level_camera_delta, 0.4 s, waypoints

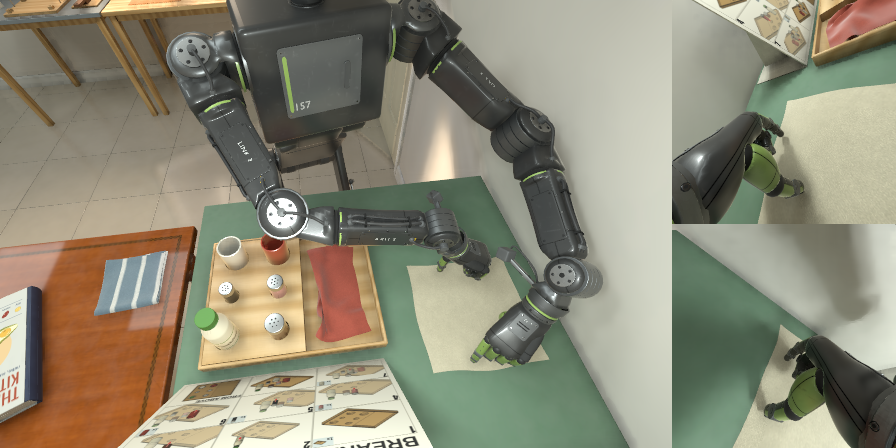R 283 680 345, -2 100 0, 100 2 3, 51, tips 15 2 125, 15 92 126, 6 44 75, -10 40 66, -21 39 60. L 300 681 166, 1 100 0, 74 -1 67, 52, tips 15 -1 124, 15 -92 126, 7 -44 74, -10 -41 65, -22 -39 59. Base. Camera 1465, -2 82 58, 100 3 0

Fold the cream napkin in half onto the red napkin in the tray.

R499508500501500500499t500501500i500501500m500500500r500500500l500500500 L501510500499499501499t500500500i500500500m500500500r500500500l500499500 B500500500
